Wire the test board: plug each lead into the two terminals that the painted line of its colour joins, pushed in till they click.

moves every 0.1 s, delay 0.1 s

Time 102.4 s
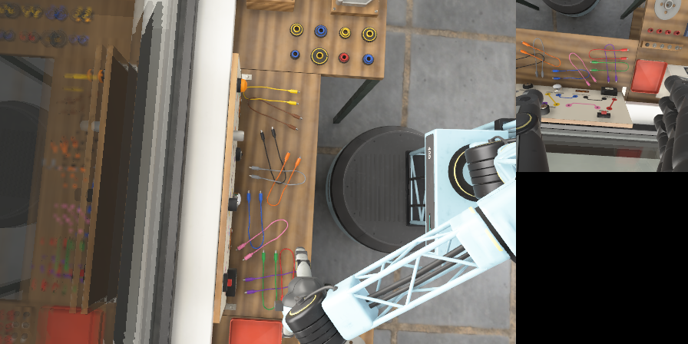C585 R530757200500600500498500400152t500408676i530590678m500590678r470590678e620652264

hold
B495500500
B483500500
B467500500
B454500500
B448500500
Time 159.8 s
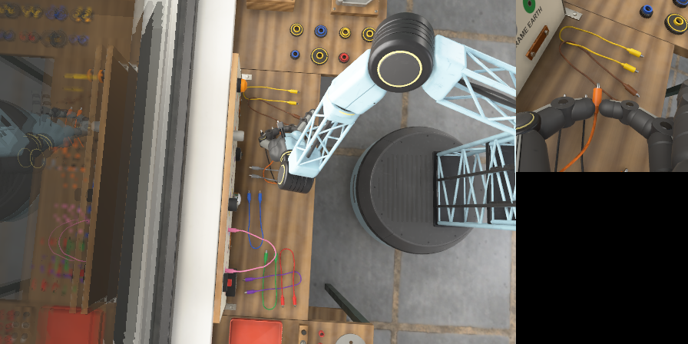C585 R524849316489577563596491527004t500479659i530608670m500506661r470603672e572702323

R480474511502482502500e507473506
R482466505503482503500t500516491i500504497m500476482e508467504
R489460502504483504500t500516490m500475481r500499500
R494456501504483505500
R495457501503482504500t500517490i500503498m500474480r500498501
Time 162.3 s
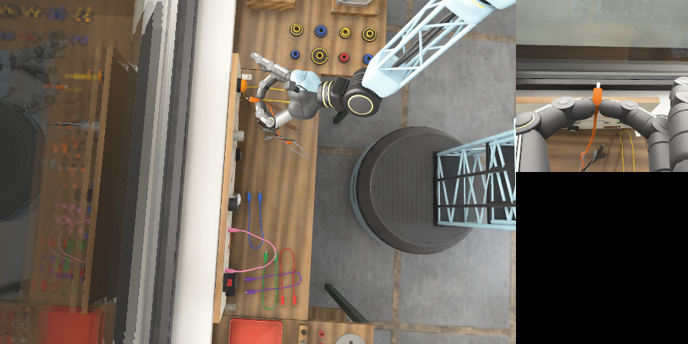C585 R505772320416553509511500599004t500479659i530600675m500506662r470590678e617639346

R506528496500504499500
R507533496500505499500i500507496r500503499
R507534496500506498500
R507535498500507498500e478527501
R506533499500508498500t500511494i500504497m500482488r500501500
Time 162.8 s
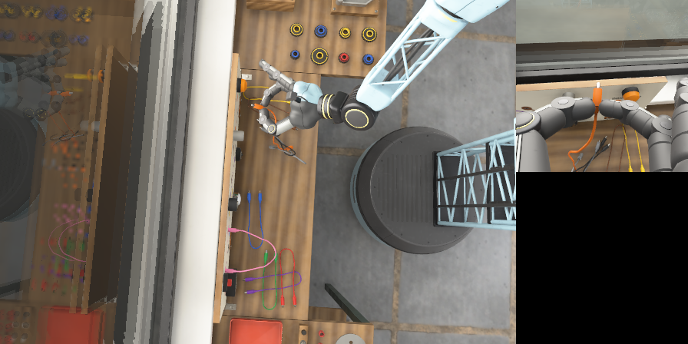C585 R508788319418555516519501598004t500479659i530605672m500506662r470594677e608649347

R505531501499508498500m500483488
R504527503499508497500m500482488
R504526505499509497500t500510494m500484489
R503524505499509497500t500511494m500482488
R503523505499509497500t500513492m500479485
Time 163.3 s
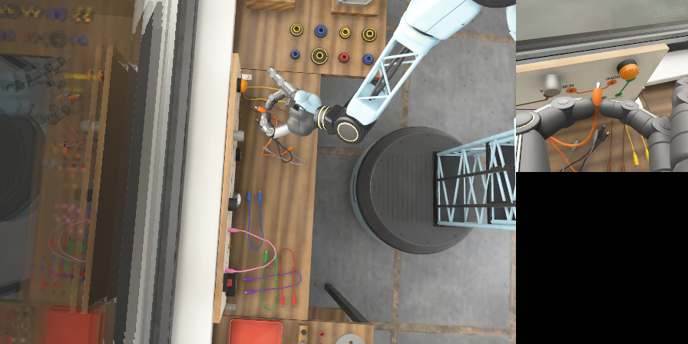C585 R510802320423558526532501595004t500479659i530603674m500506662r470594677e599661346

R502521507499509497500t500511494i500505497m500482488r500499500
R502521506499509497500t500510494m500484489
R501519507499509497500t500511494m500482488
R502518506499508497500t500510495m500484489r500501500
R502513504500506498500t500511494m500482488
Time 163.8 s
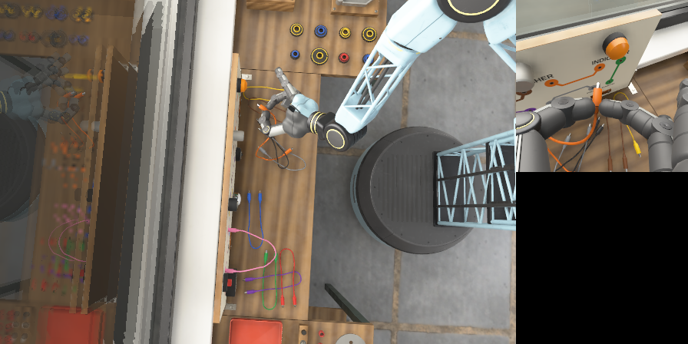C585 R512815324432563537549501587004t500479659i530607671m500506662r470593677e592670344

R501506502t500510494m500484489
hold
hold
hold
R502498499500499500500
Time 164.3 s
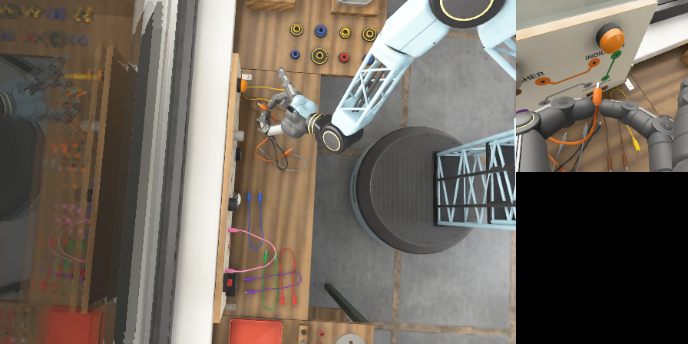C585 R512817325434564540552500585004t500479659i530607671m500506662r470595677e590672343

R509489492500495501500
R518479486501489503500
R525471481502485505500
R527467479502484505500t500512493m500481486
R523465480502485504500t500514492m500478484r500500499
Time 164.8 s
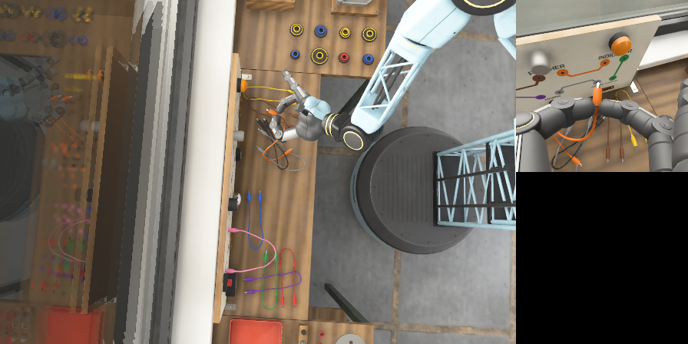C585 R520808318426560530537501593004t500479659i530607671m500506662r470595677e595666345

R517464483501487504500t500516490m500476481
R511466487501490503500t500517489m500473479
R507469490500493502500t500519488m500471476e521476502
R503470492500494502500t500520487m500470475e520476500
R502470493500495502500t500518488m500472477r500500501
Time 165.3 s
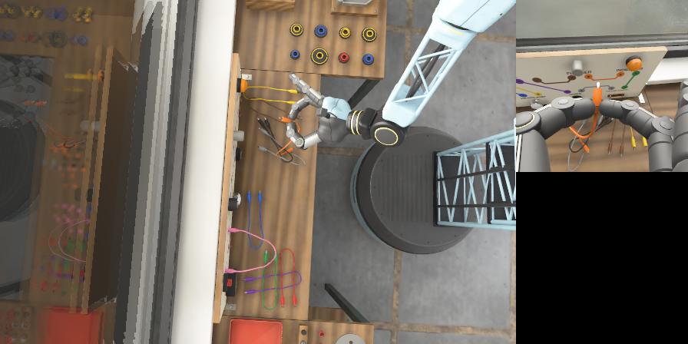C585 R527790311418556516519500598004t500479659i530607671m500506662r470594676e606651347

R500470494500495502500t500518489m500473478r500499501
R500471494500496501500t500515491i500498501m500477483r500496502
R499472496500496501500t500511493m500482487r500495502
R500475496500497501500t500510494i500499500m500484489r500497501
R500485497500498501500i500499500r500501500
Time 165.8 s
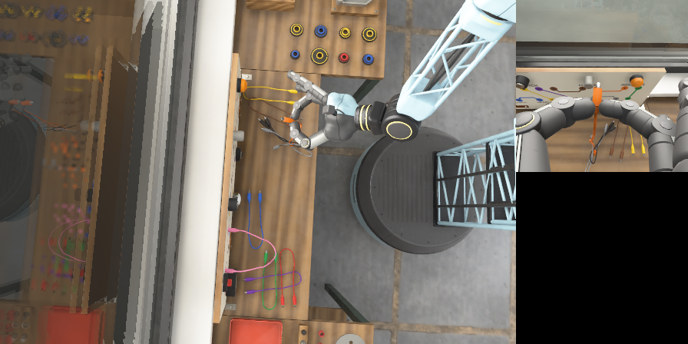C585 R527775308416553510512500599004t500479659i530605672m500506662r470591678e616637343

Ri500498501r500502499
Ri500496502r500503499
hold
hold
Ri500497502
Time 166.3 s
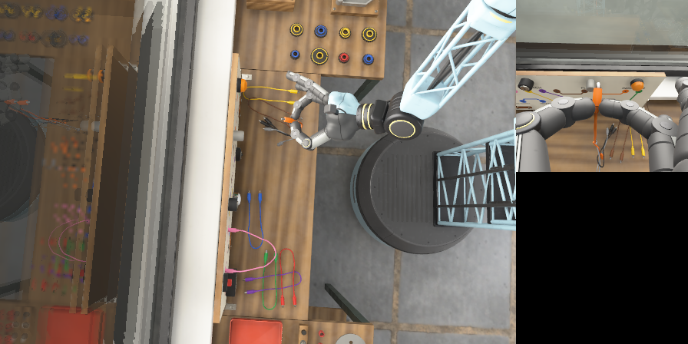C585 R527772307416553509511500599004t500479659i530601674m500506662r470594677e619633342

hold
hold
Ri500500499
hold
hold
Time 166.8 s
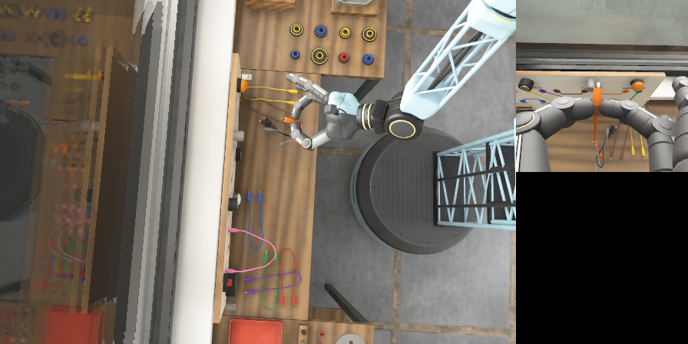C585 R527772307416553509511500599004t500479659i530599675m500506662r470594677e619634342

Ri500496501
R500500499
R497501489
R492504477
R489505468
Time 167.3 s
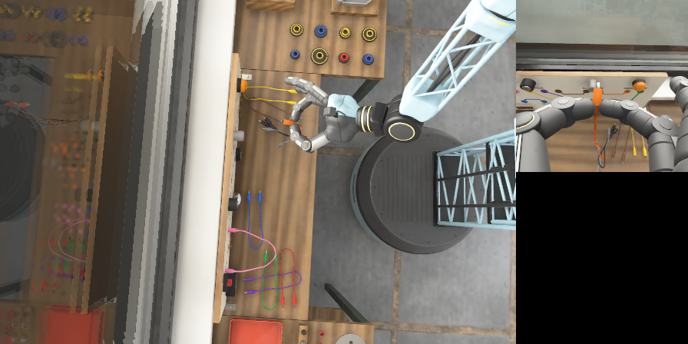C585 R526773304416553509511501599004t500479659i530595675m500506662r470594677e618634342

R489505466
R489506467
R489508471
R491510489500501499500
R495511511
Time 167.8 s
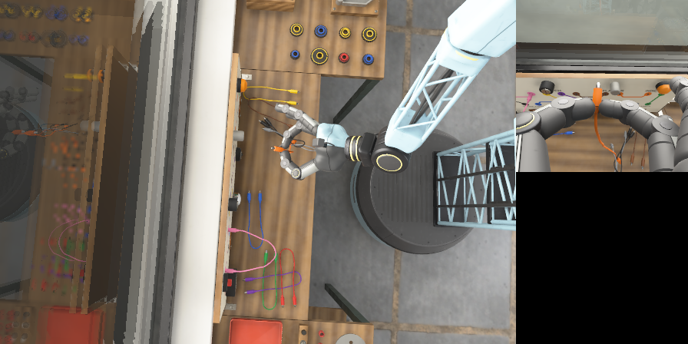C585 R521776289416553509511500599004t500479659i530595676m500506662r470594677e605639333

R499511526500501499500
R500510530500501499500
R500510529500501499500
R501510528500502499500
R501510530500502499500
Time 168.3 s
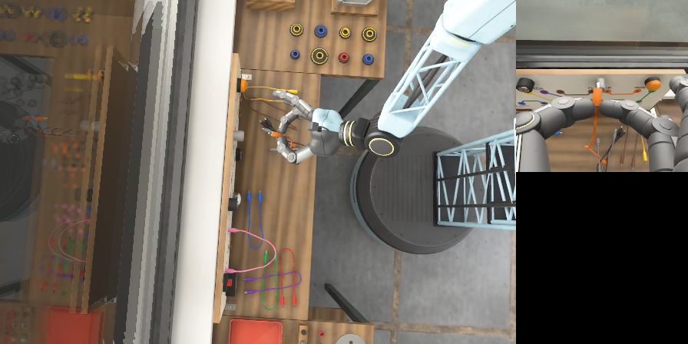C585 R519782301417554511513500599004t500479659i530595676m500506662r470594677e606643338

R500512532500502499500
R500513533500502498500
R500513532499502498500
R500514532499502498500
R499515531500502497500
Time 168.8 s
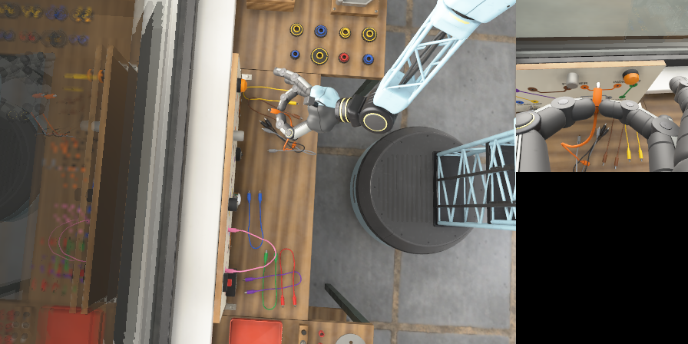C585 R519789318419557514517500599004t500479659i530595676m500506662r470594677e610646347

R498517531500502497500
R497520530500501497500t500511494m500482488
R496524530499501496500t500510494m500484489
R494527528499501496500t500511494m500482488
R491531520501500494500t500513492m500480485r500501499
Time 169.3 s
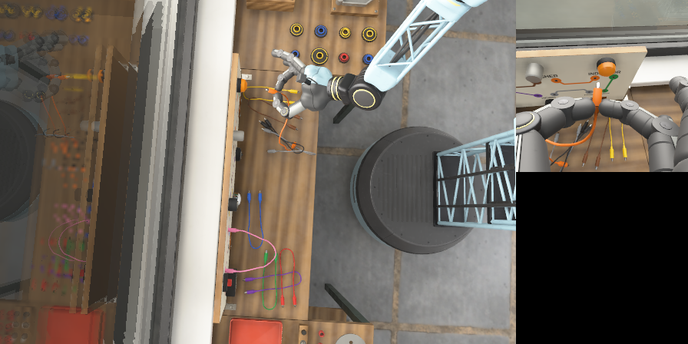C585 R517800334423562515519500598004t500479659i530595676m500506662r470594677e612653354

R487534512502500492500t500515491m500477483e480518493
R482535500504500489500t500517490m500474480e472520485
R479536491506501487500t500518488m500472477e467521479
R476533487506501488500t500520487m500470475e462518469
R475527487505501490500e461512460
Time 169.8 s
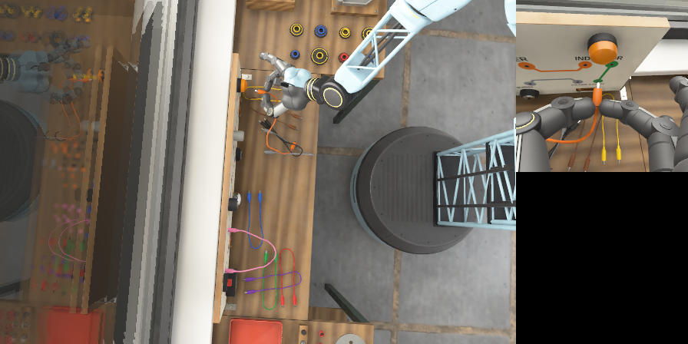C585 R509819337434573519519491598004t500479659i530595676m500506662r470595676e601664351

R475516492503501493500e470507465
R478508496e481505476
R487503500e490503487
Rt500519488i500499501m500471476r500499501e496500494
Rt500516490i500496502m500475481r500496502
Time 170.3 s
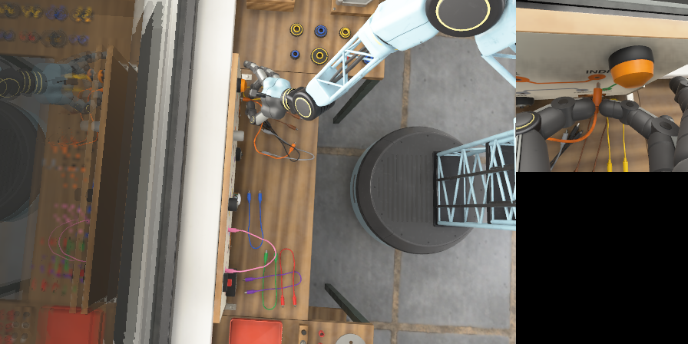C585 R499826334441577522519486597003t500480659i530595676m500506662r470595676e589669338

Rt500512493i500493503m500480486r500493503
Rt500510494i500496502m500484489r500496502
Ri500500501r500500499
Ri500503499r500503499
hold
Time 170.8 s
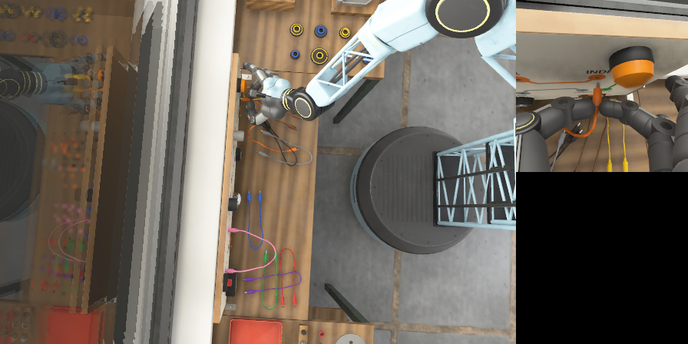C585 R499825334440577523519486597004t500479659i530591678m500506662r470590678e588669337

hold
Ri500502499r500501499
R498500500
R494500499501500500500
R492500499
R494499499
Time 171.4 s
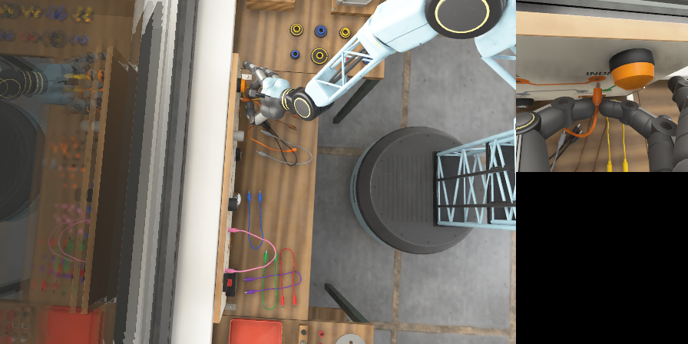C585 R498825334440577523519485597004t500479659i530594677m500506662r470593676e588669336

R497498501501499502500
R499499502501498507500t500512493m500481487r500501500
R500501502502497511500t500514492m500478484
R500501502502496514500t500516491m500476482
R500500501502496515500t500517489m500473479
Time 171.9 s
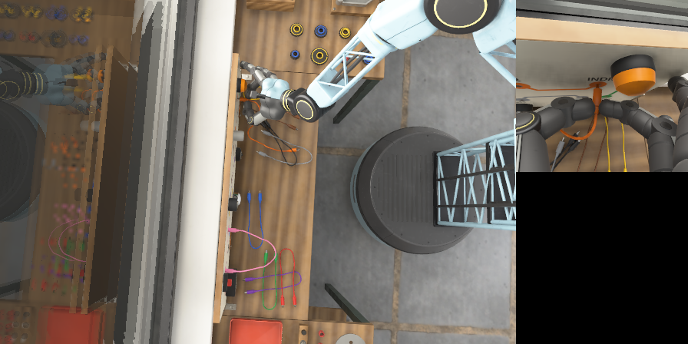C585 R496825334434572523517485597004t500479659i530594677m500506662r470594676e590674342

R500501500502496516500t500519487m500471476
R500502501502496516500t500520487m500470475
R500502501502496515500
R499501501502496515500e515536526
R499501501501496516500
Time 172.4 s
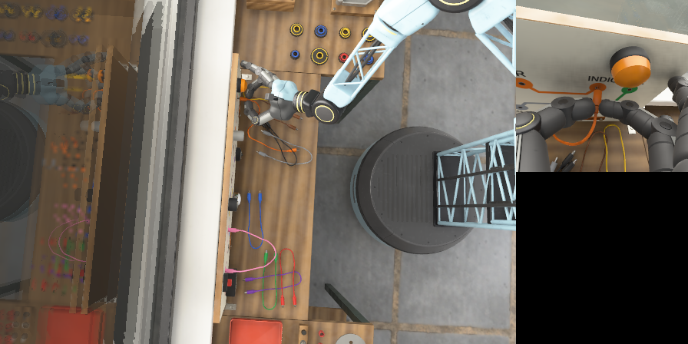C585 R497826334416551520514485598003t500479659i530594677m500506661r470595676e596689357

R499503503501496516500
R498502503502496516500
R498502502502496515500
R497502502502496515500t500522486m500469475
R497503502502497516500
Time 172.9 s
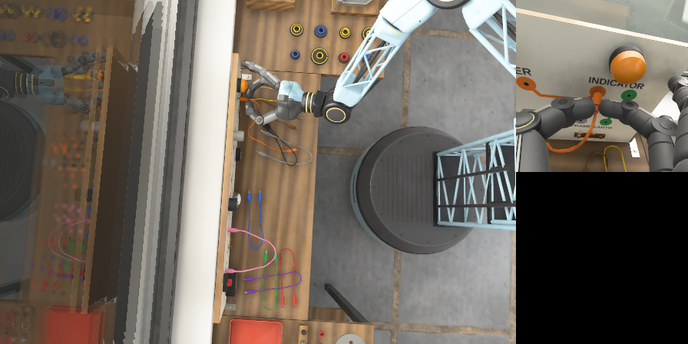C585 R497826335405527515511485598003t500479659i530594677m500506661r470595676e602708367

R497503502502498516500
R497503502501498515500
R497502502501498514500
R497501502501499511500
R497501501
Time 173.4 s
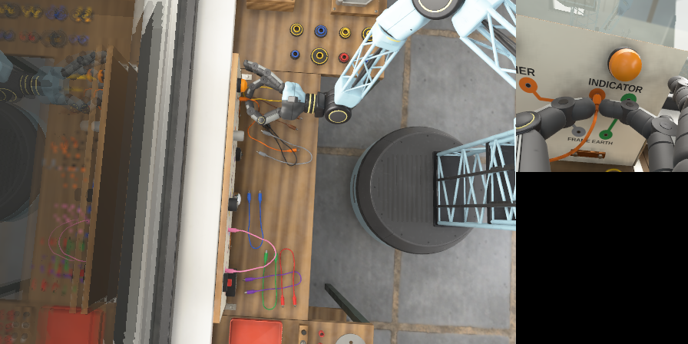C585 R496826335401501510510486598003t500479659i530594677m500506661r470595676e604725368

R497500501
hold
hold
R494500502
R491500503
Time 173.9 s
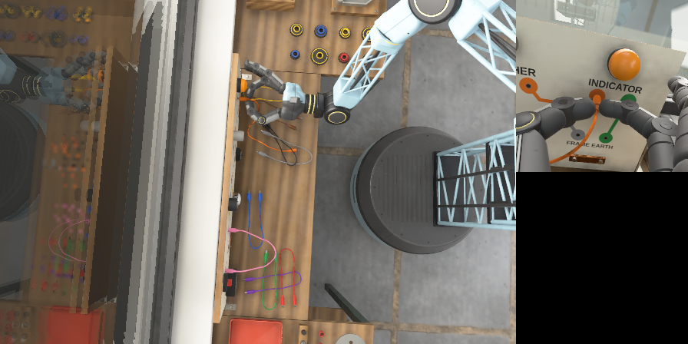C585 R496827335401496510510486598003t500480659i530594677m500506661r470595676e604728368

R489499503
R487499503
hold
hold
hold
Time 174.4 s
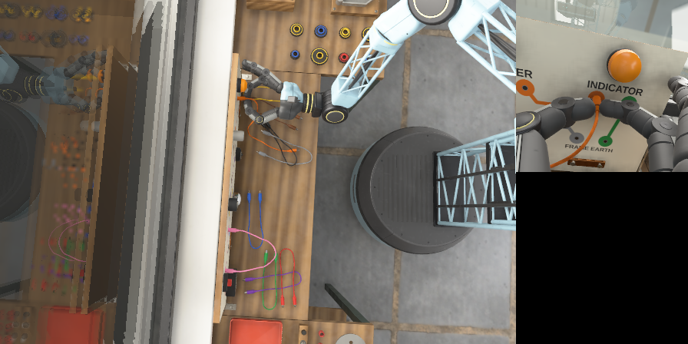C585 R495826335401496509510486598004t500480658i530594677m500507661r470595676e604729367

R496500501t500517491m500475482
R499499500t500506497m500490495
R500499500500500500500t500499500m500499500
R501499500t500500499
R505499499500500497500m500501500
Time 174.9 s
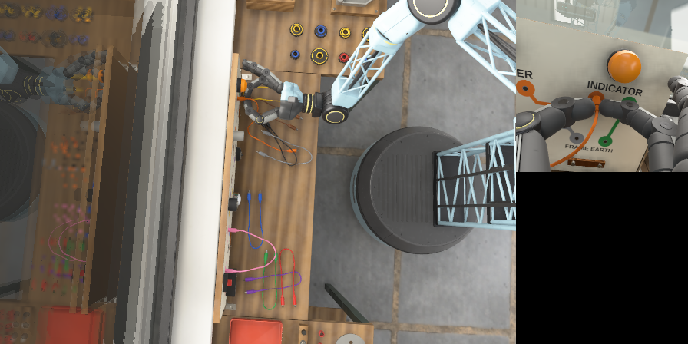C585 R495826335401496510510486598004t500479659i530594677m500506662r470595676e604728368

R509497498499501494500t500499500
R510496499499502489500t500497500m500503500
R509496499499502485500t500495500i500513494m500509499r500512494
R507495499498502483500t500493500i500517491m500514499r500520489
R507495498498503482500t500492500i500521487m500514499r500522486
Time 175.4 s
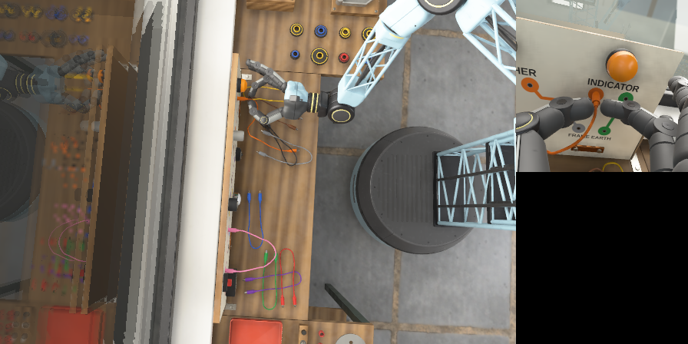C585 R499825335401510512510486598009t500477658i530596676m500509662r470596675e605718369

R508495498498503482500t500495500i500518487m500509499r500516489
R508495498498502482500t500499500i500514489r500512491
R508495499498502482500t500502500i500509493r500508494
R507495500498502482500t500503500i500505496
R505496499499502485500t500503500
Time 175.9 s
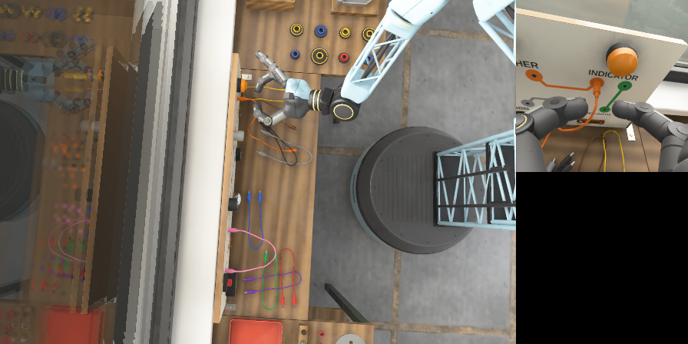C585 R503823334410540515510486598028t500471658i530622659m500522660r470623659e604695366

R504497499499502488500t500503500r500501499
hold
hold
R500500500
hold
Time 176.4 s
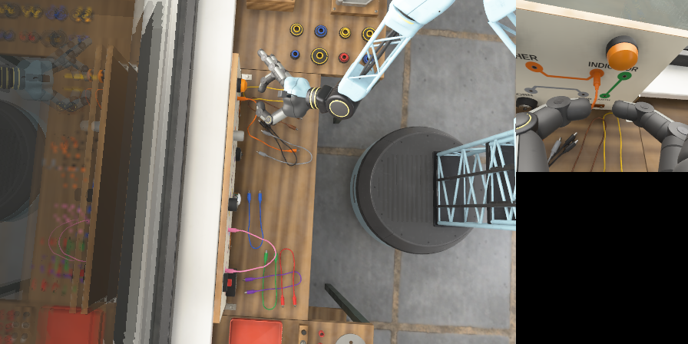C585 R505823334418555516510486598024t500475658i530624657m500523660r470624658e601683361

R502500497500500499500
R512500489499500498500
R522500478498499497500
R532500468497499496500
R537500463497500495500
